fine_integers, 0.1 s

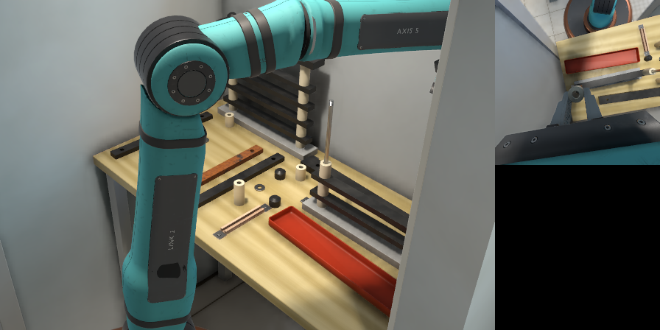R 547 -254 317, -36 1 -93, 2 100 0, 24. Camera -393 -704 945, 57 59 -57, 72 -69 0
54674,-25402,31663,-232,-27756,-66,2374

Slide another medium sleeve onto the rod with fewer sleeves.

54731,-25386,29278,-232,-27761,-68,81
